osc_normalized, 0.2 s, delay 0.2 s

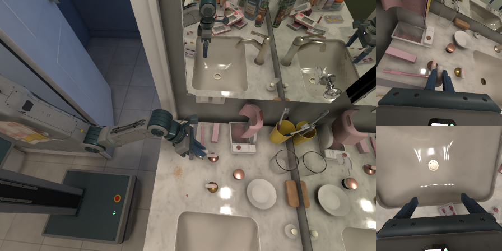R 724 -240 69, 0 0 -100, 0 -100 0, 110. L 736 199 92, 66 -15 -73, 8 -96 26, 15. Camera 726 -31 755, -7 45 -89, 100 9 -3

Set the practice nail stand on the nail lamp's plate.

[0.000, 0.000, 0.000, 0.000, 0.000, 0.000, -1.00, 0.170, 0.210, -0.004, -0.007, 0.009, 0.183, 0.83]
